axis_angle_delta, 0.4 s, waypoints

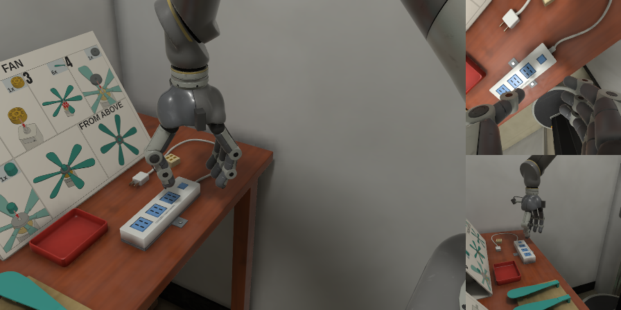R 580 -159 102, 0 0 -100, -56 -83 0, 67, tips 0 -46 176, 30 44 178, 0 44 178, -30 44 178. Camera 151 319 547, 49 -69 -54, -81 -59 2

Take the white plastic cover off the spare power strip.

position: 2.6 3.1 -2.3; rotation: -0.01 0.00 -1.00 36.9; gripper: 6.8; thumb: 0.0 0.0 0.0; ring: 0.0 0.0 0.0
